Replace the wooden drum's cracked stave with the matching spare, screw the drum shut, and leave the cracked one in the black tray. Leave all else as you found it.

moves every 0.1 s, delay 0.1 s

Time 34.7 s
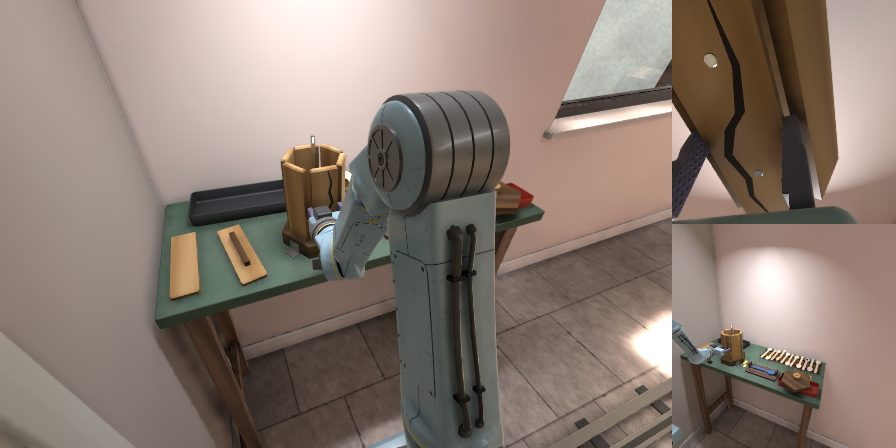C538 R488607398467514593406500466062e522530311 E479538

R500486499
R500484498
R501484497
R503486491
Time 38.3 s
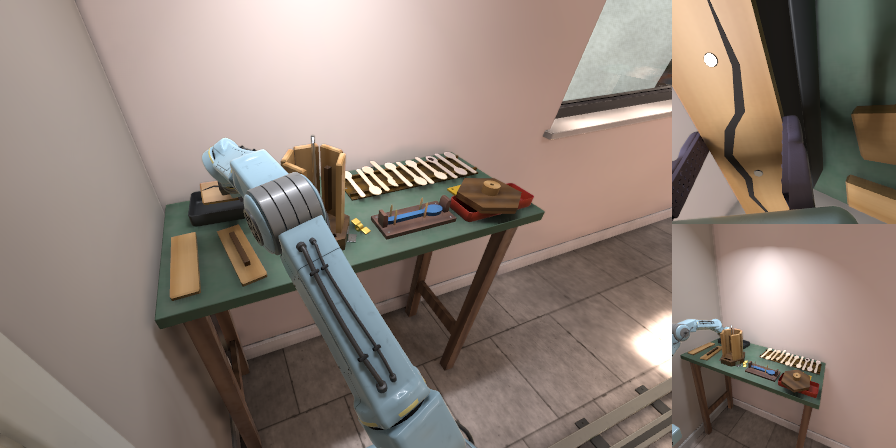C538 R435622435491583554529555421062e482567338 E479538

R501500502
hold
hold
R499504503501500500500
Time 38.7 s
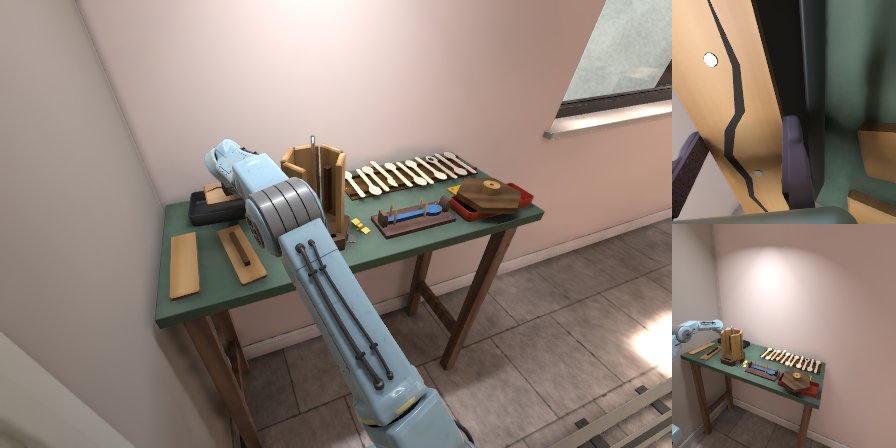C538 R436623437493583555532554422062e482569340 E479538

R498508508
R496513513501500501500
R495516515502500501500
R494518514
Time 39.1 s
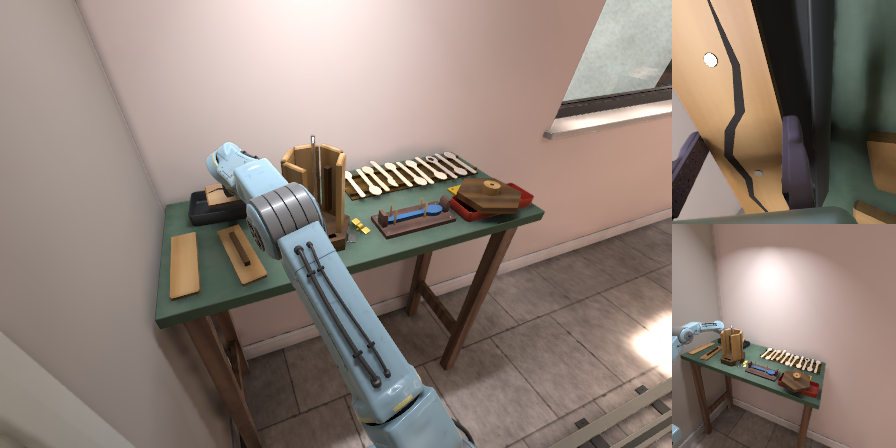C538 R435626440492583556531555423062e481574343 E479538

R494518513
R495516512
R497514509
R498510505
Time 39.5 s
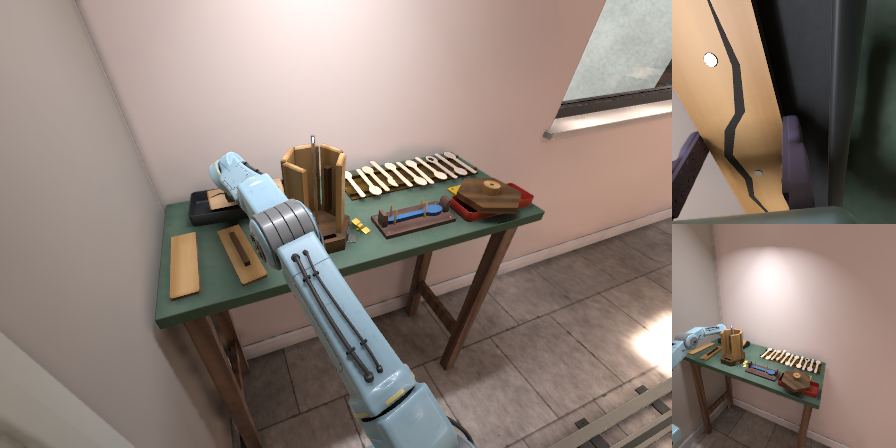C538 R433634446492582557531556423062e479585348 E479538

R499507502
R500504500
R500502500
hold
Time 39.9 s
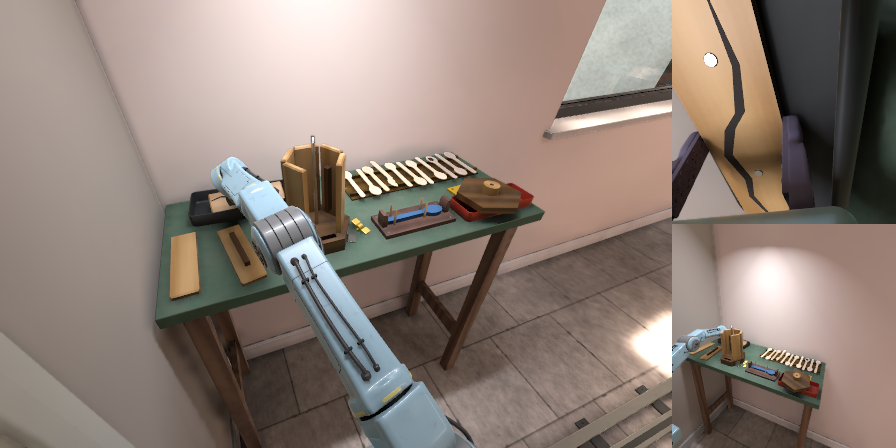C538 R432638448492582557532556424062e478588349 E479538

hold
hold
R500502500499500501510
R500502500499500501508
hold
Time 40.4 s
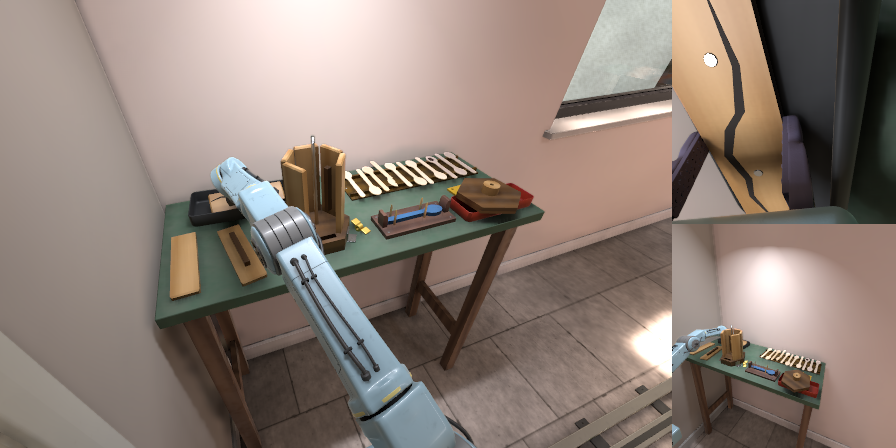C538 R432638448492582557531556424063e478589349 E479538

hold
hold
R500501499
R501499498
R502494494
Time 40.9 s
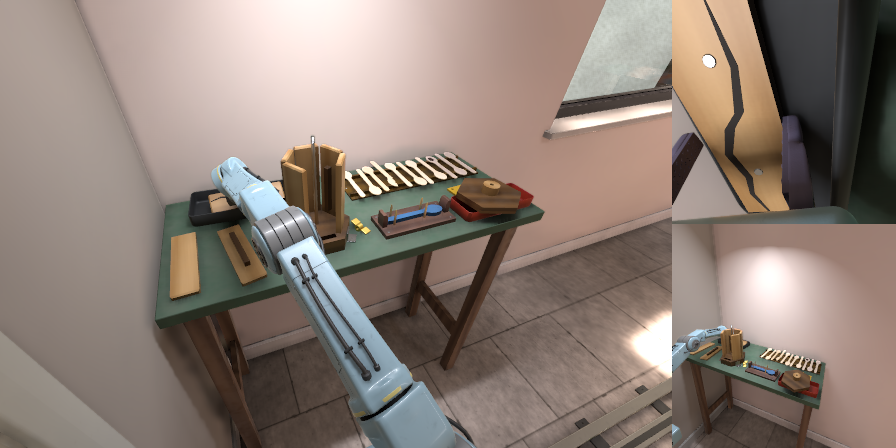C538 R432638448492582557531556423070e479588349 E479538

R503487491
R504481488
R505479484501498498500
R505480478502492496500
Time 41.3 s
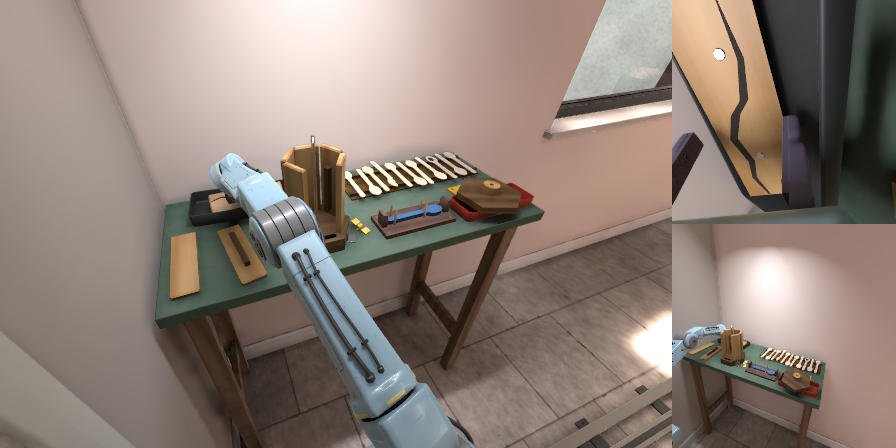C538 R434633444492582557531556423070e480580346 E479538

R504483471504486492492
R503489465506479488500
R503494460508472484486
R506496457509468482500
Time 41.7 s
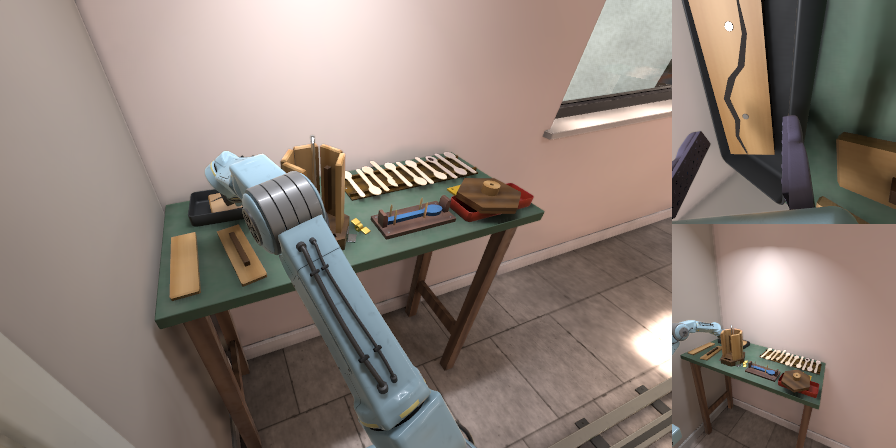C538 R436626432489580560552556435062e483563335 E479538

R509497456509466481489
R511497456510465480500
R513497458510465480500
R516495459510465480500
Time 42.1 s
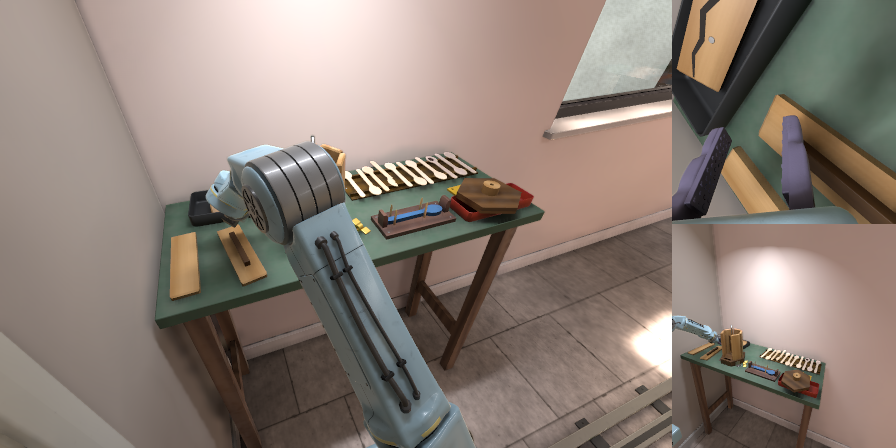C538 R439624413480575563589541480044e489546321 E479538

R517494460510465481500
R517494464510468483500
R515495470509473486500
R510497480506481490500
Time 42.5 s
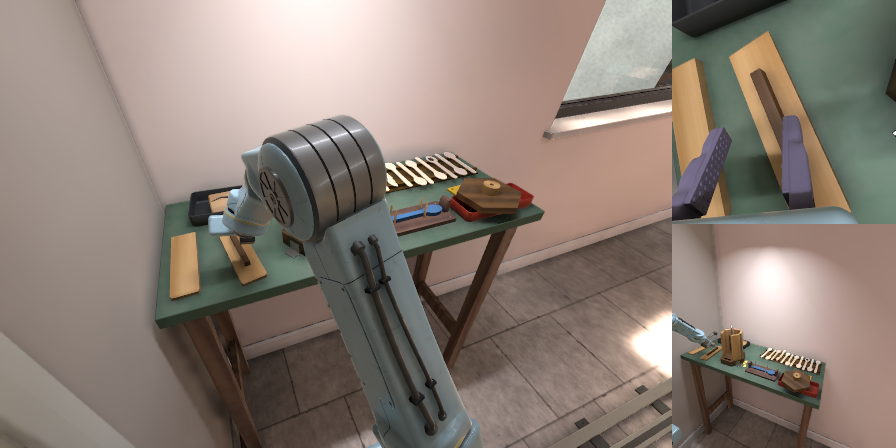C538 R446621396468572562593513533044e498536310 E479538

R507498489503488494500
R504500496501495497500
hold
R499501500
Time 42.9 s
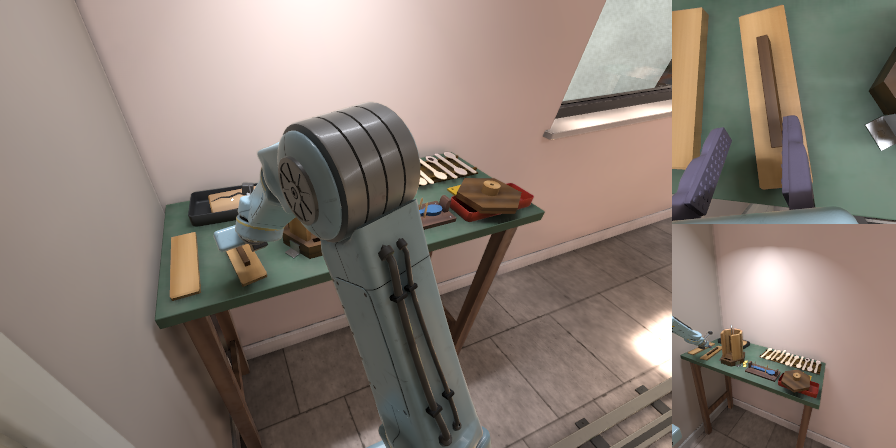C538 R449620389463572559585501552044e502532306 E479538

hold
R500501501500500500496
R496506505
R491512510500501500487
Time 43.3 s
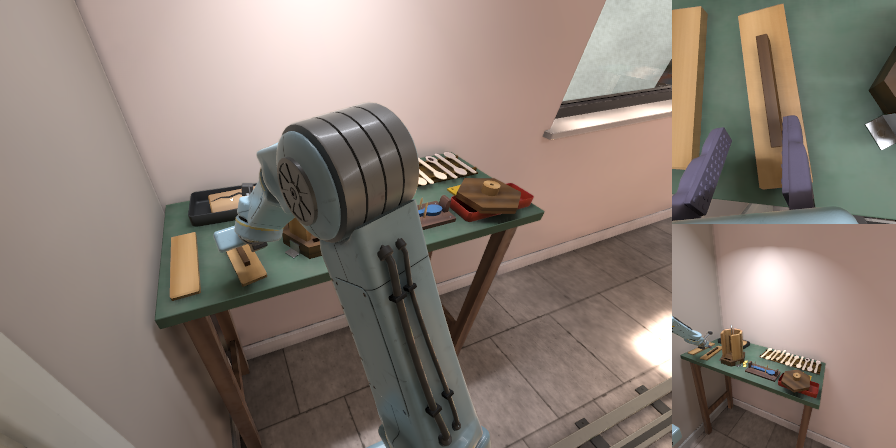C538 R449620389464572559585501552043e502532306 E479538

R485518516
R483521518
R487521515
R491519509
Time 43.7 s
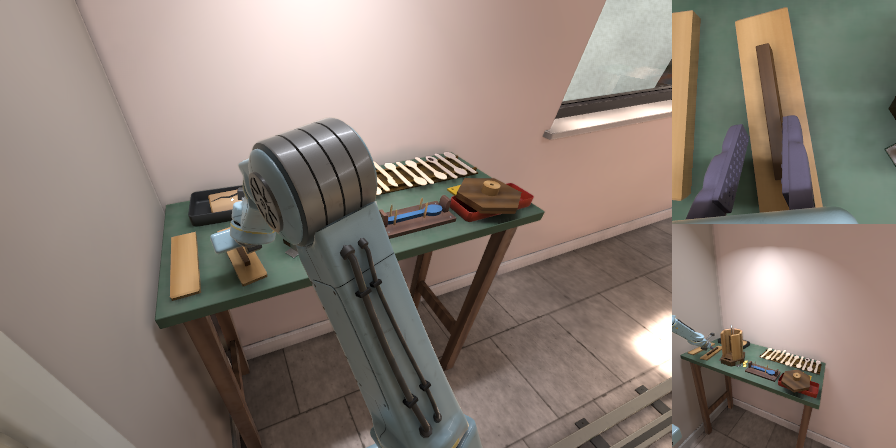C538 R444627396464572559586501551030e494538312 E479538

R495515503
R498511500
R499505499
R498501499
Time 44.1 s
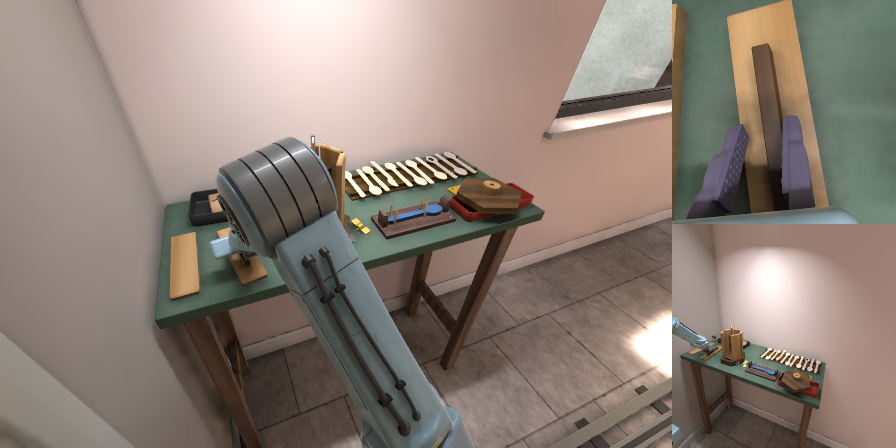C538 R441634398464572559586501551030e485543313 E479538

hold
hold
R500500500500500500471
hold
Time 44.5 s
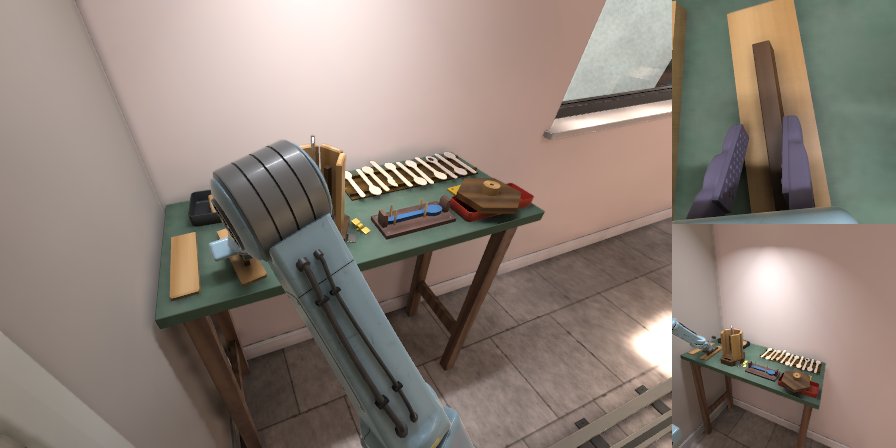C538 R440635398464572559586501551030e485543312 E479538

hold
hold
hold
hold
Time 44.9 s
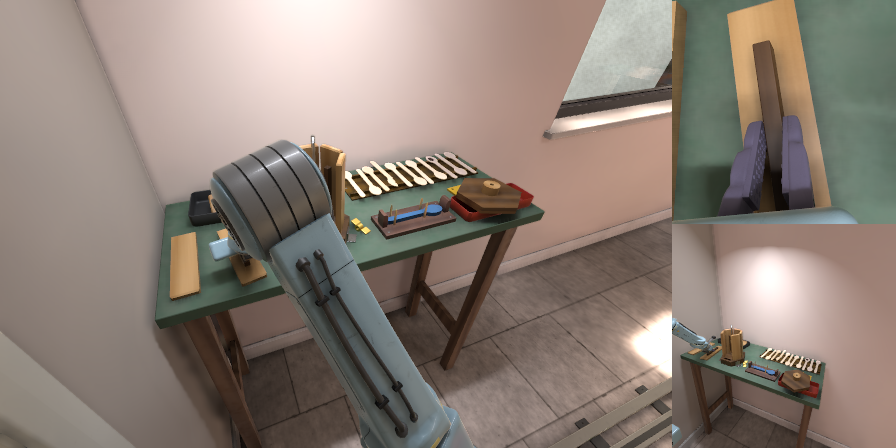C538 R440635398464572559586501551014e485544312 E479538

hold
hold
R500496500
R500491500
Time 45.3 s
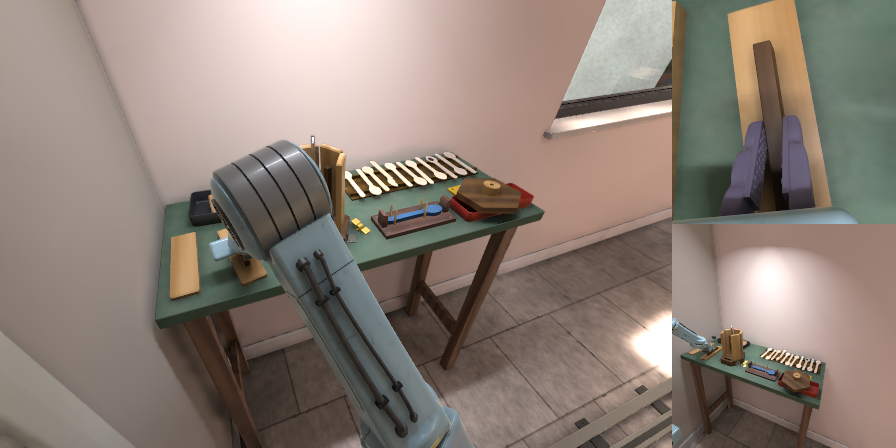C538 R440635398464572559586501551014e485544312 E479538

R501484500
R500481500
R500483500
R500488500
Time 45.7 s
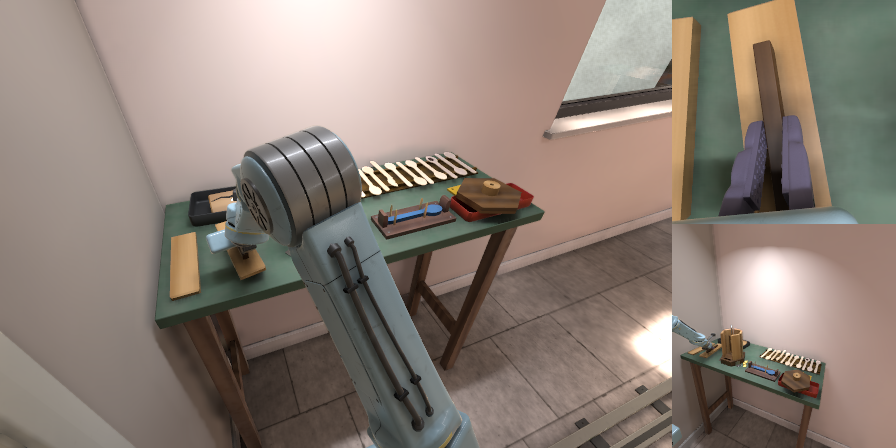C538 R440628398464572559586500551014e492540314 E479538

R500493500
hold
hold
hold
hold
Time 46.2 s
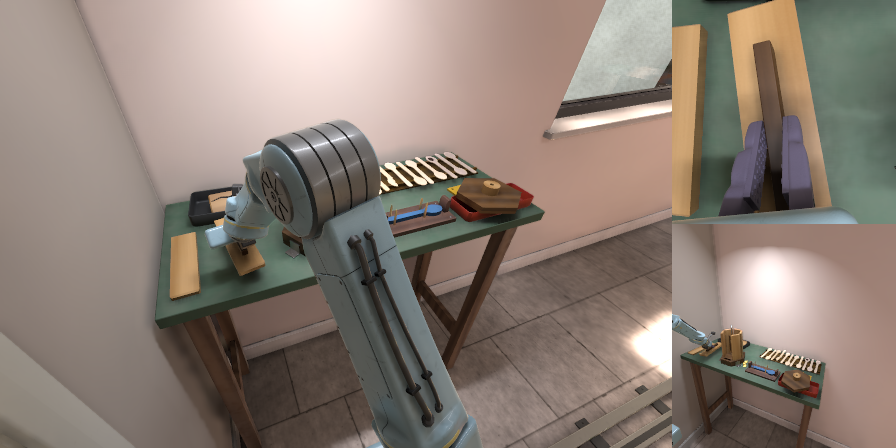C538 R441626398464572559586501551014e496539315 E479538

R501500499
R502501498500501500500
R504501496500501499500
R505501495499501499500
R507502494499501499500e507497500
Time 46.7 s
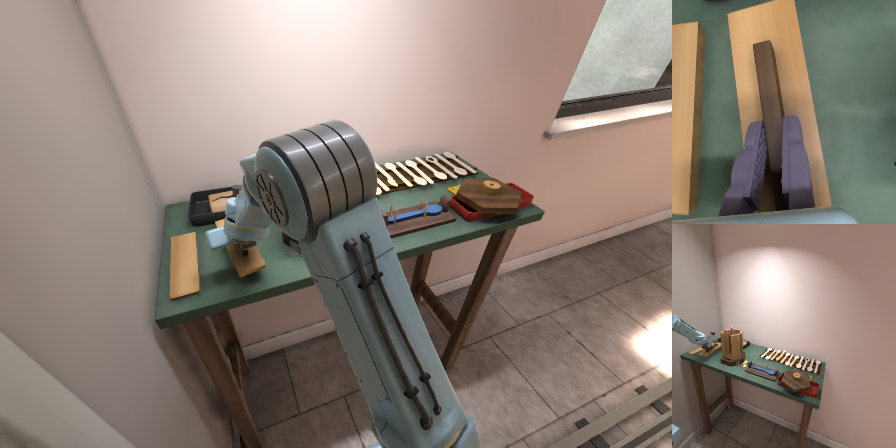C538 R442626397465572560586500550014e496538314 E479538

R509502493499502499500
R510501493499502499500
R510502491499502499500e508496498
R510502492499502499500e510496499
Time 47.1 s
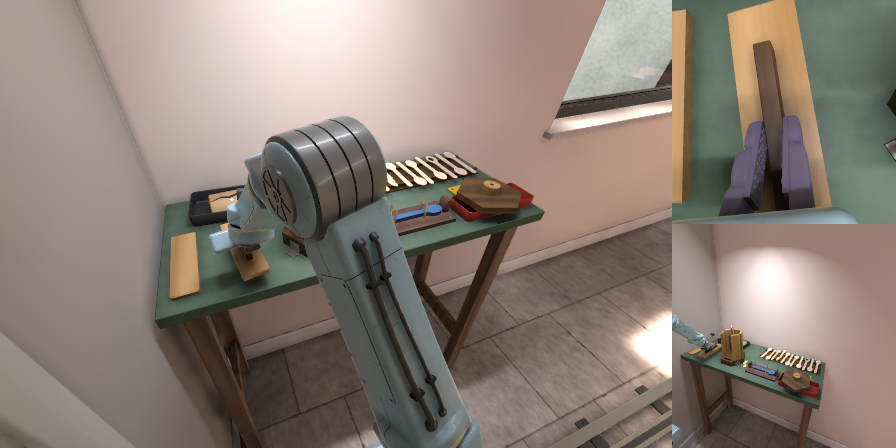C538 R445627394467574559588500548014e498537313 E479538

R510501492e509495498
R510500491500502500500e508495497
R510500492e508495496
R508499492501501500500
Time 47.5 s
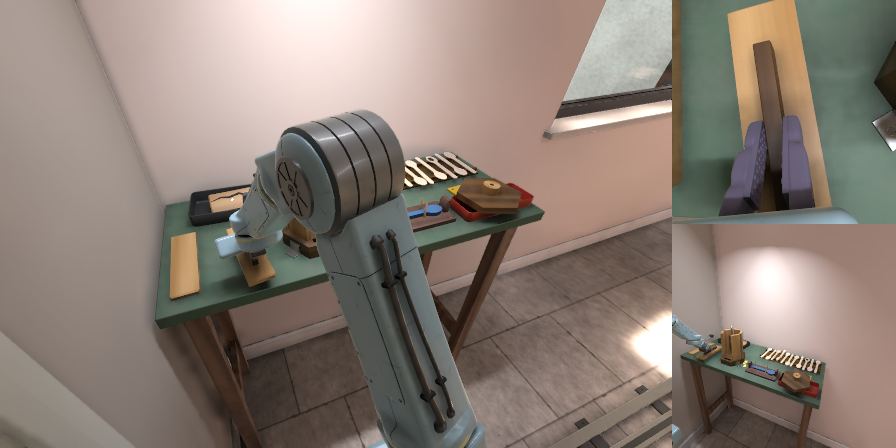C538 R449627390470575559589499546014e502535312 E479538

R507499492501501500500
R506499492501501501500
R506499494501501501500e505497496
R504498494501500501500e503497495
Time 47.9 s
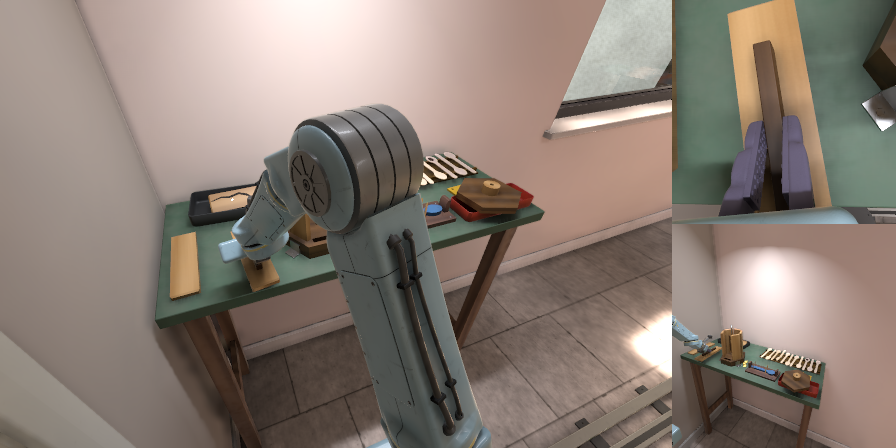C538 R453627387470574561590499544014e505533310 E479538

R502498494501500501500e503497496
R503499496e503498498
R502499498e502499499
R501499499e501499499
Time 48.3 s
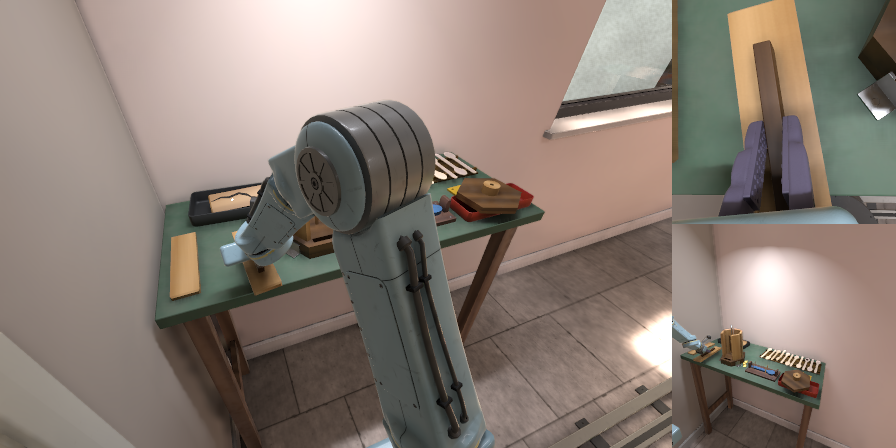C538 R454626384470572562590500544014e506532309 E479538

Re501500499
R500500499501500501500
hold
R500499500500500500500
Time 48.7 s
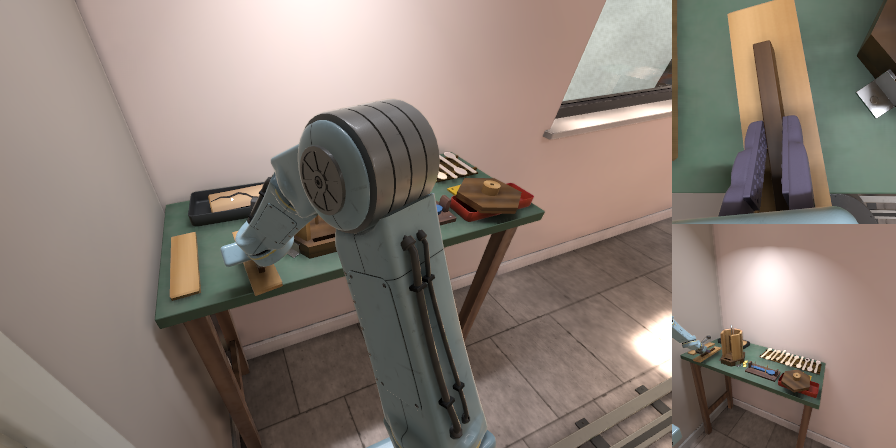C538 R454626384469572562590500544014e508532309 E479538

R499500500
R500503500
R501508500
R500514500
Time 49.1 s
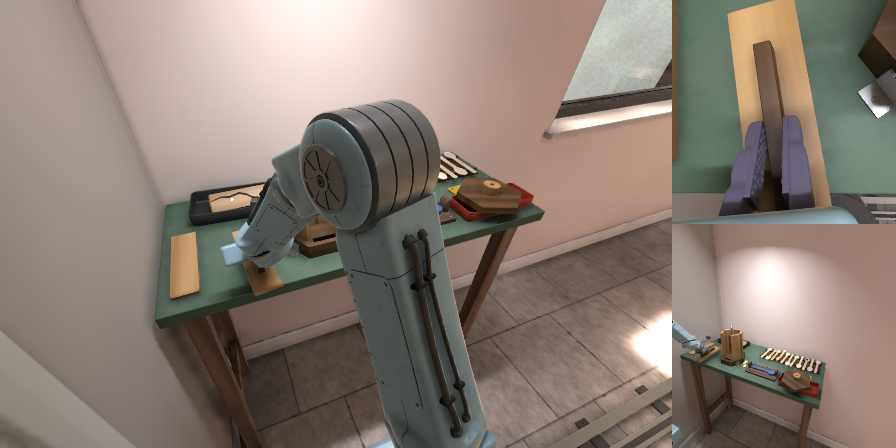C538 R454627384470572562590500544014e508532309 E479538

R499518500
R500515500
R501510500
R500505500
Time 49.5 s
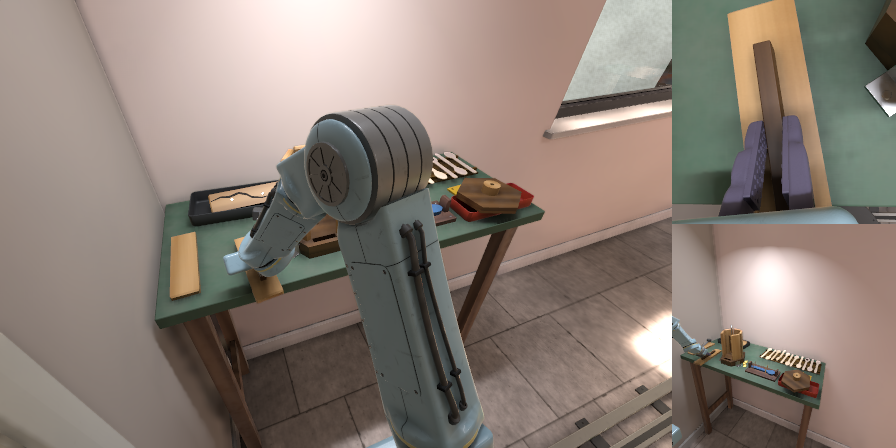C538 R454633384470572562590500544014e508535315 E479538

hold
R500501500
hold
hold
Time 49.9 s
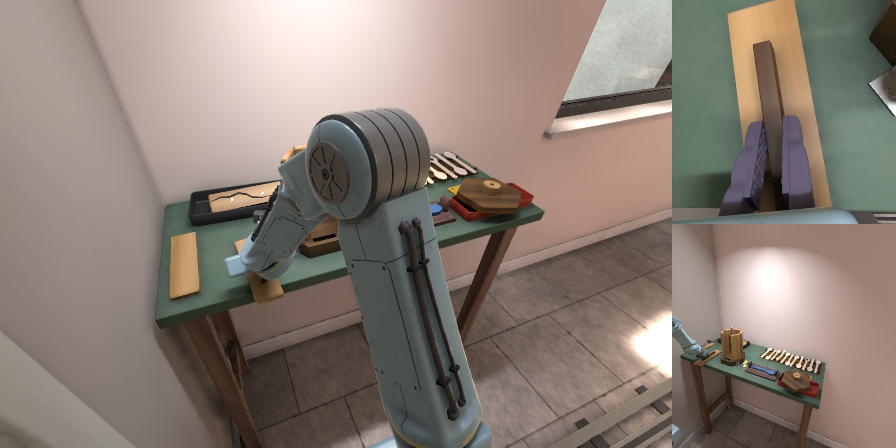C538 R454635384469572562590500544014e508536317 E479538

R500501500500500500517
hold
hold
hold
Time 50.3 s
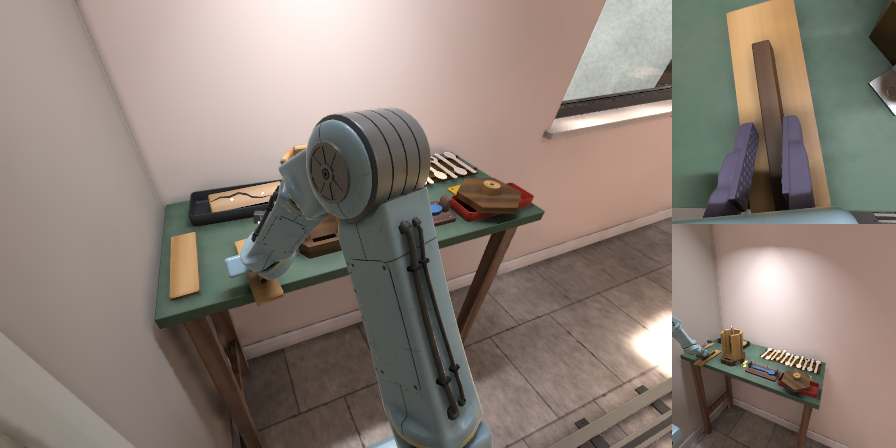C538 R454635384469572562590500544027e508536317 E479538

hold
R501499500
R502498500
R503493497500501501500
R504489493501503502500
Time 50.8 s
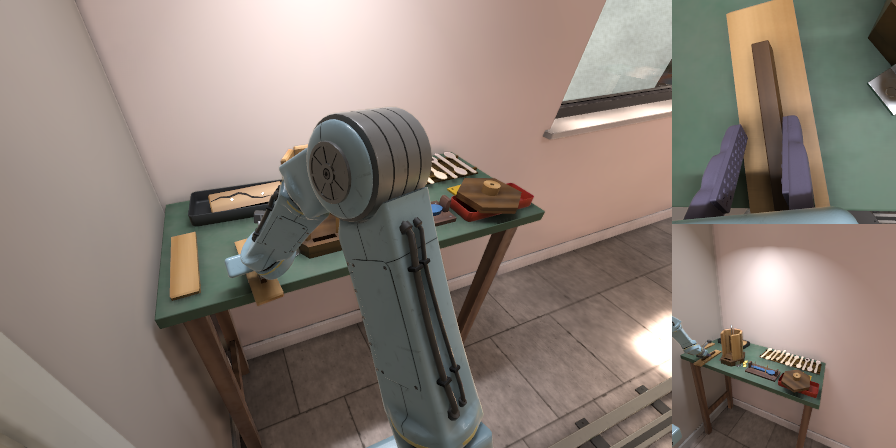C538 R455635384469572562590500544031e508535317 E479538

R503486485502510506500
R500486479503518512500e499491481
R497491474504525518500
R495497471506530523500
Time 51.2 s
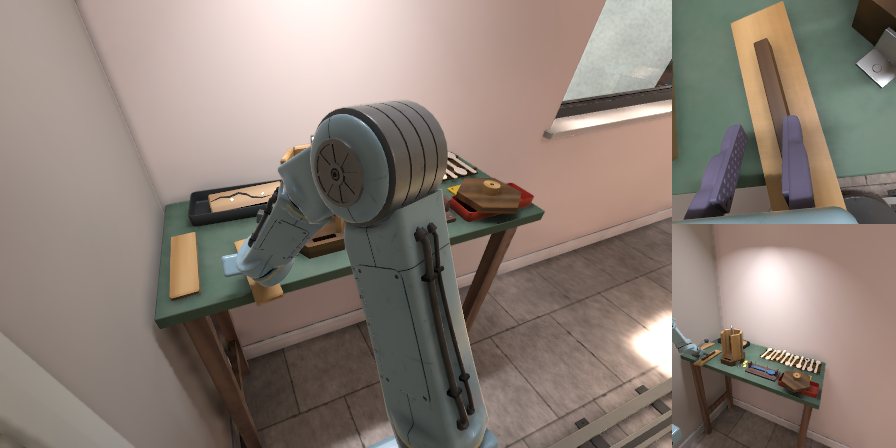C538 R456629378472567569595509530031e509532310 E479538

R494501471508531526500
R493503471509529528500
R495506471511527530500
R498509472512525531500
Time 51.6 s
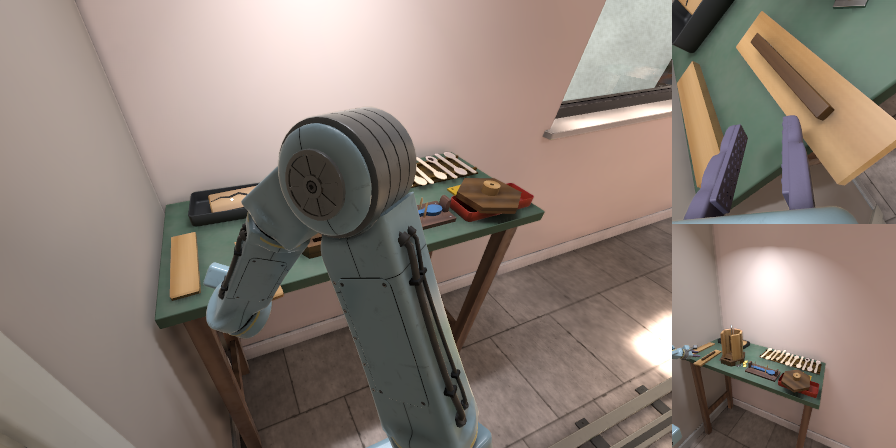C538 R453629366484550585589544491031e502534309 E479538

R501512474513522532500
R507515480515520534500
R513518486517518535500
R518519493517515535500
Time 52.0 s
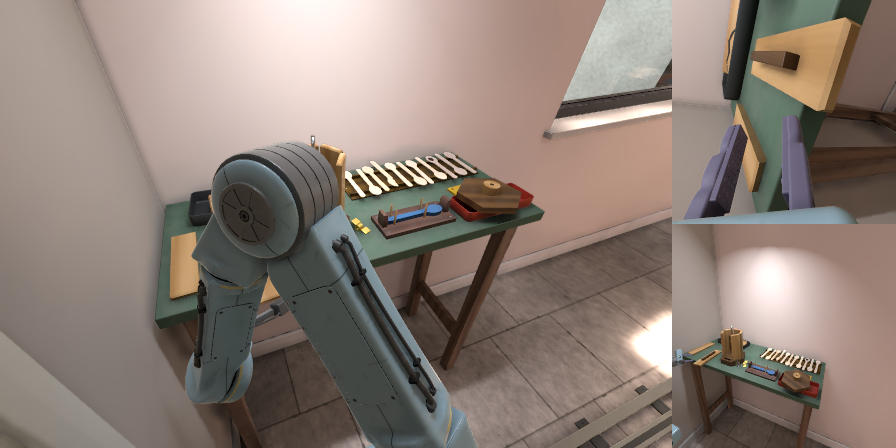C538 R454633355496526596551583479031e484544312 E479538

R520518499516512531500e457537500
R517514502513508523500e465528493
R511508502509505515500e477519492
R506503502e490509496
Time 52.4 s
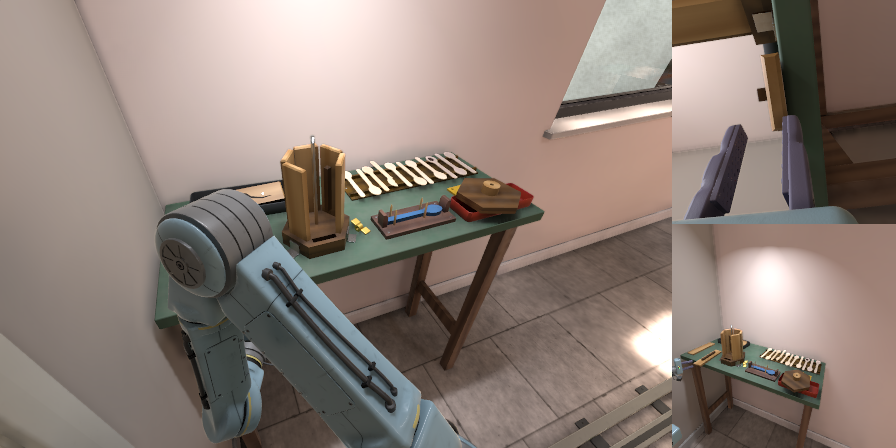C538 R461641353506503600506600496031e466559312 E479538

R502501502501501501500e497503498
hold
R500500500500500500500
R500500500
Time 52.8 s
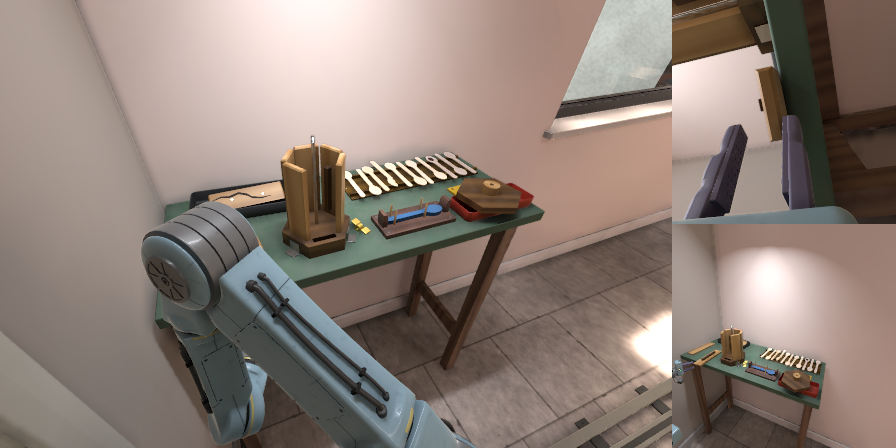C538 R463641353508500600500600500031e463561311 E479538

R500500501
R500500505
R501500510e500499500
R501500515e500499499
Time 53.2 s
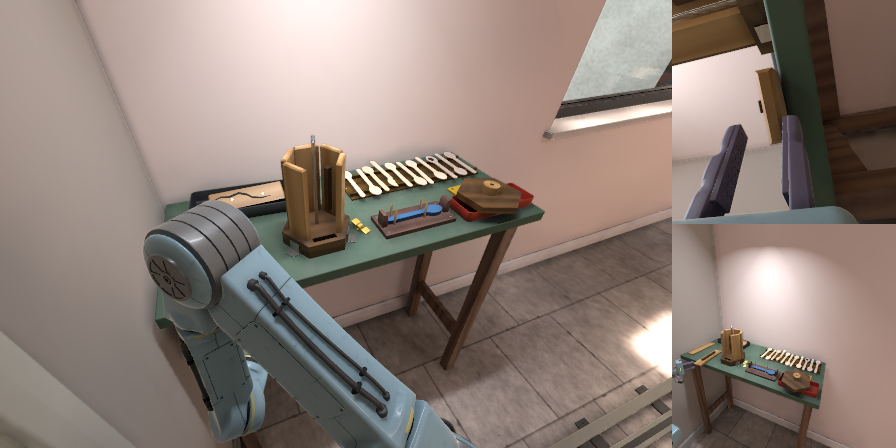C538 R463641355508500600500600500031e464561311 E479538

R501500516
R501499514
R501498509
R500498504
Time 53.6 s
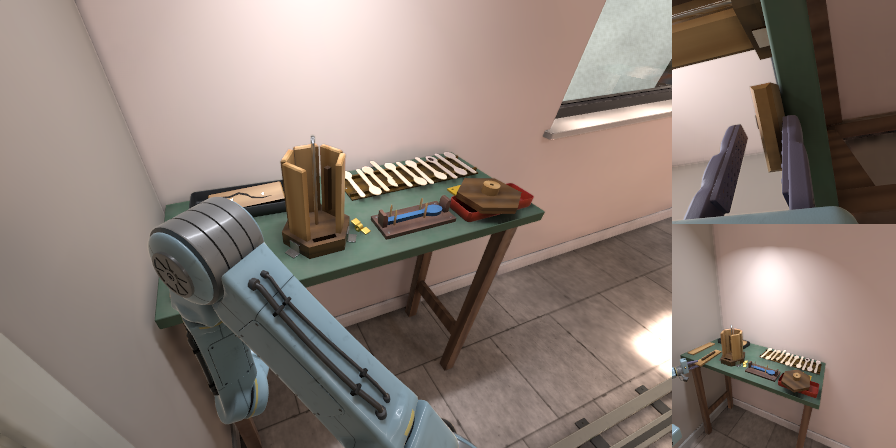C538 R463641361508500600500600500031e464560312 E479538

hold
R500499500
R500499500500500500469
hold
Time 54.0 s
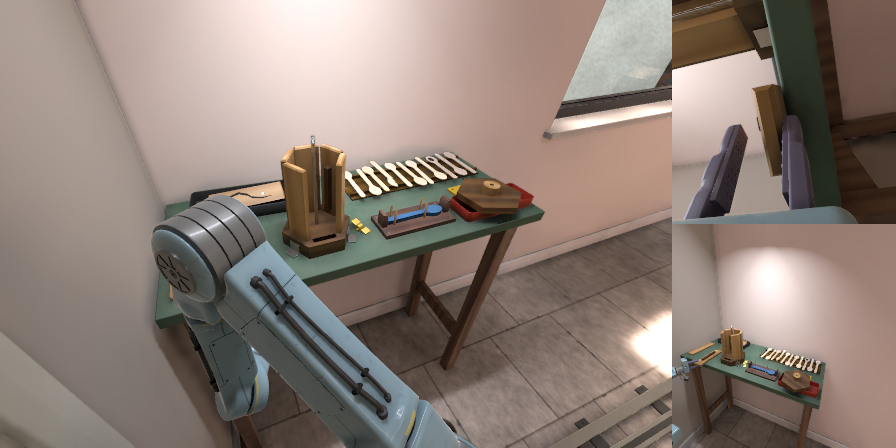C538 R463641362508500600500600500031e465560313 E479538

hold
hold
hold
hold
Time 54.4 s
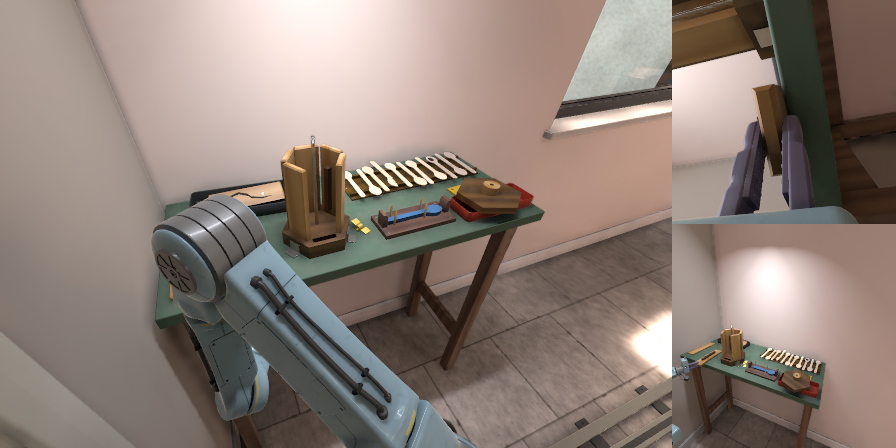C538 R463641362508500600500600500014e465559313 E479538

hold
hold
R500496500
R500491499
R500483498498501500500
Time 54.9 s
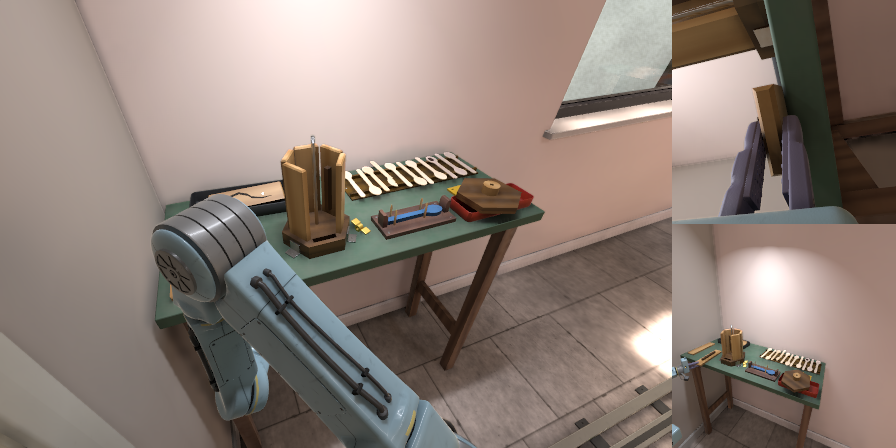C538 R463640362508500600500600500014e466559312 E479538

R499477498496502500500
R499472496491504501500
R498469494487506501500
R499468493484507501500
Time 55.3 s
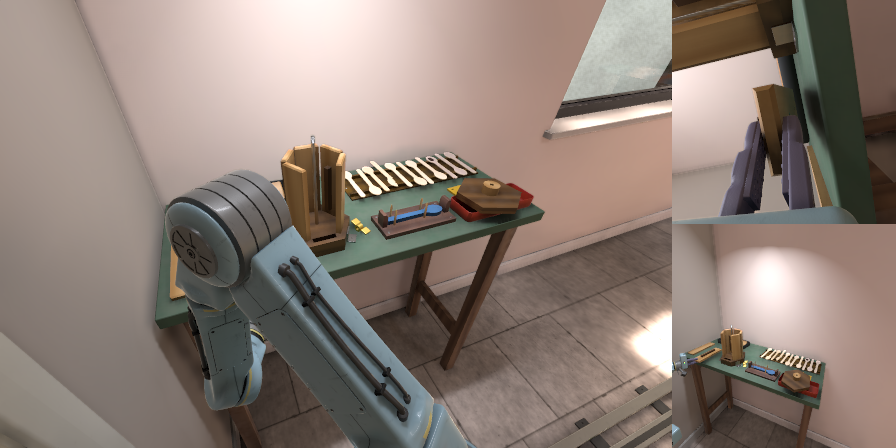C538 R463631360512508599500600492013e476548309 E479538

R501468492482508500500
R503467492481508499500
R504465493481507499500
R506464495480506499500
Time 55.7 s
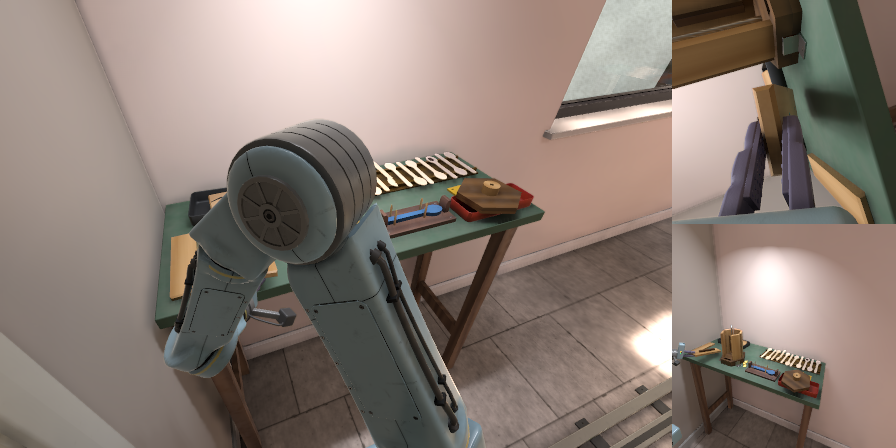C538 R463617357523535591497594465013e497532300 E479538

R508463496479506498500
R511461497479505496500
R514461500479504495500
R518460504479502494500
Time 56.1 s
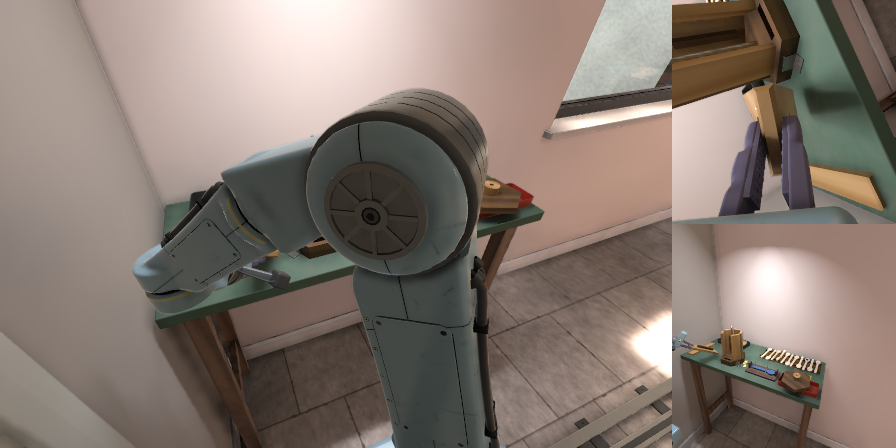C538 R467601355532561573496578437014e512525290 E479538

R521460508479500493500
R525463514479498492500
R528466520479496491500
R531472527479493491500
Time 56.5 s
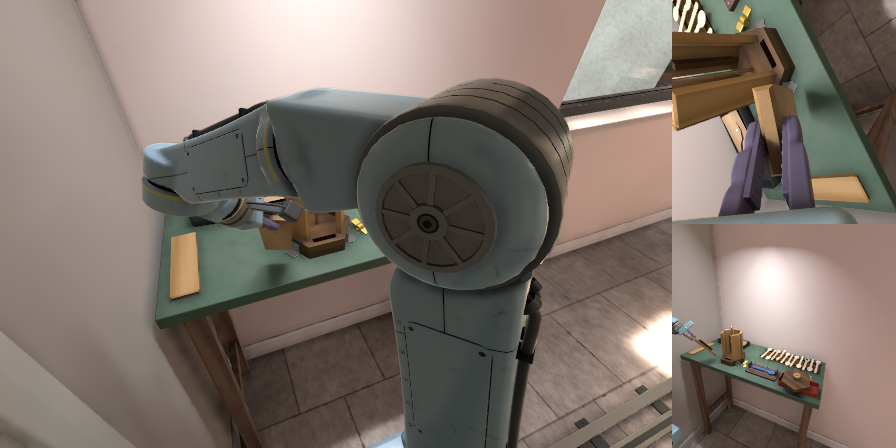C538 R476584359539578550501553415014e519523287 E479538

R534478533479490490500
R535486539480488491500
R532493541481488492500
R526498541484488493500
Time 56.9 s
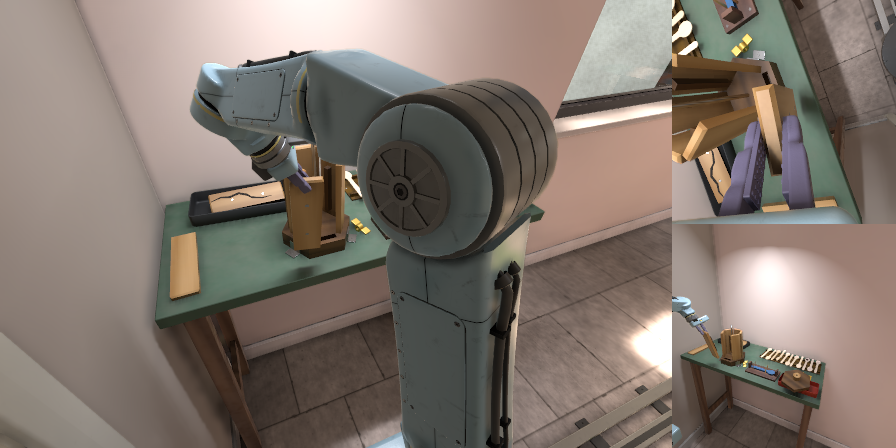C538 R490574372545585529518523404014e519525295 E479538

R517503540487490495500
R507505536492494497500
R498506531497497498500
R494505525499498499500
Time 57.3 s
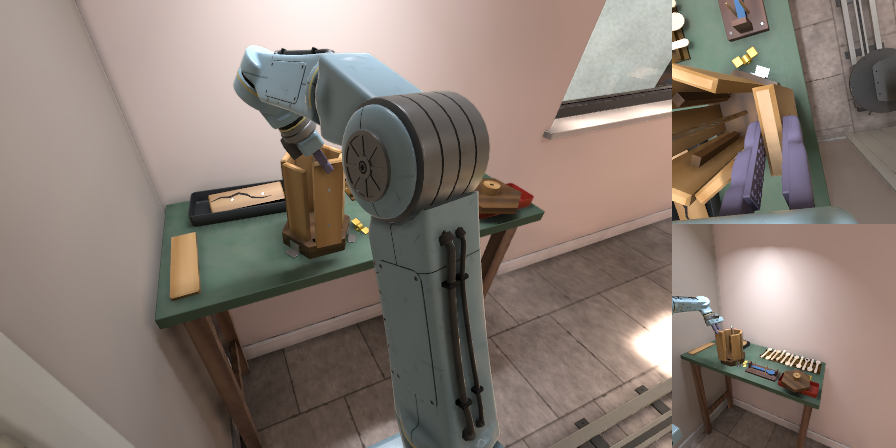C538 R498574389548586518532501405014e516531310 E479538

R493504519
R495503512
R497502506
hold
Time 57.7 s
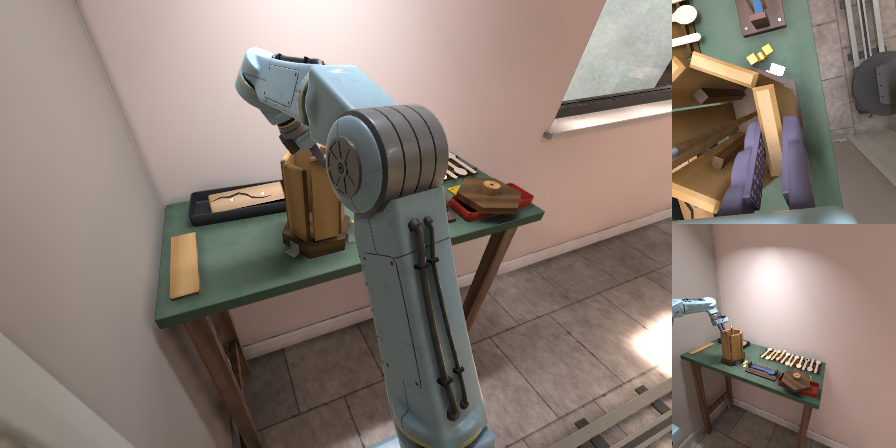C538 R496576398548586517534500406014e512535319 E479538

hold
hold
hold
R500501501
R499503501
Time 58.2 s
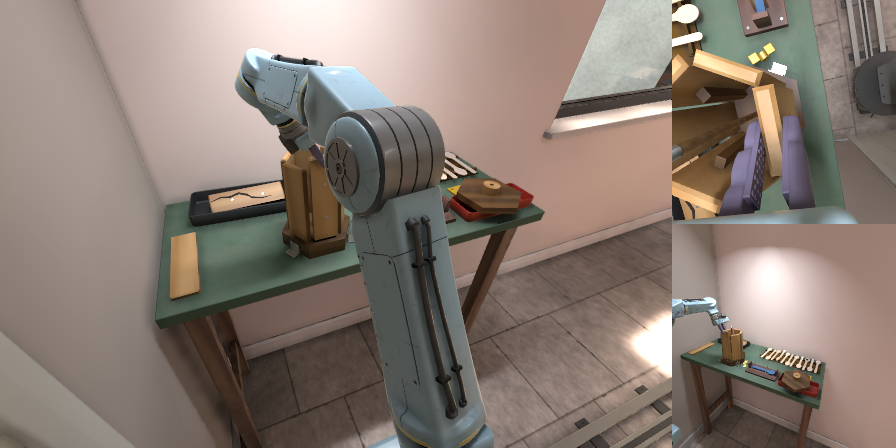C538 R496577398548586518534500406014e512536319 E479538

R498504501499500500500
R499504501
R500504501
R500505500
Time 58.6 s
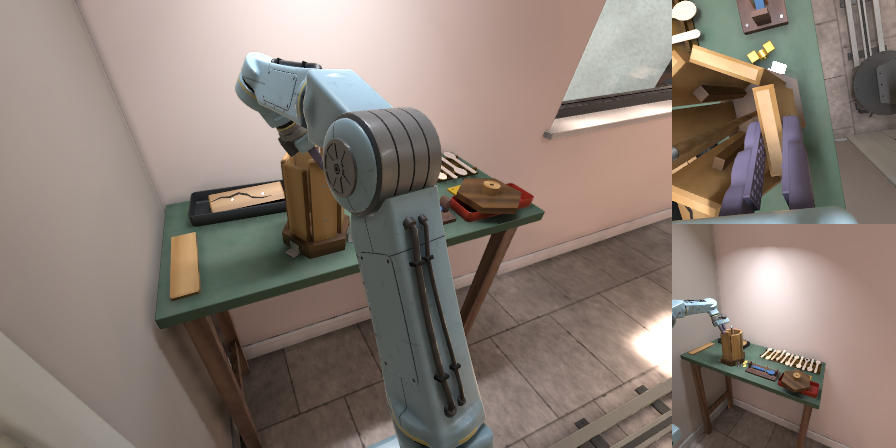C538 R495579399548586517534499406014e512536320 E479538

R500505499
R500505500
R500505500
R500505500501500500500
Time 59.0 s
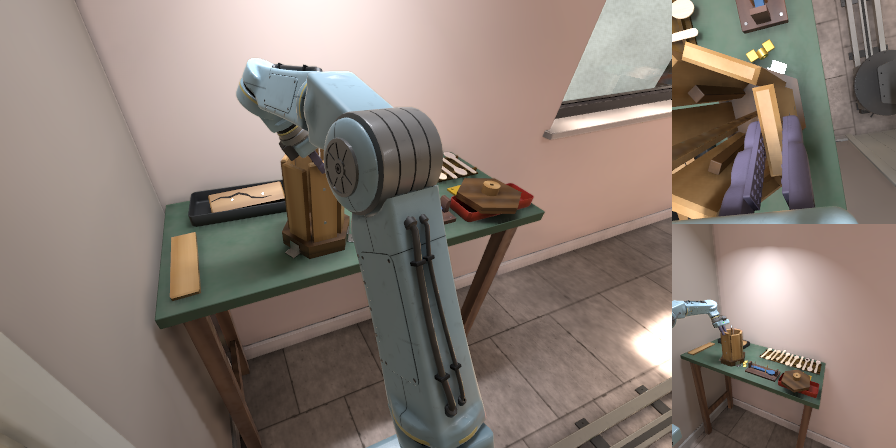C538 R495581399548586517534500406014e512536320 E479538

R500505499
R500504499501500501500e505500501
R500505500
R500505501
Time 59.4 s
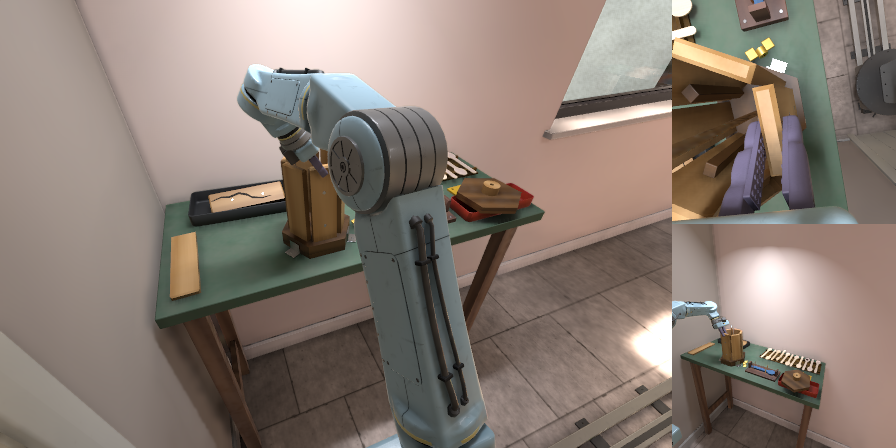C538 R495583399548586518534501406014e513536320 E479538

R499504500501500500500
R499504500
hold
R500500500
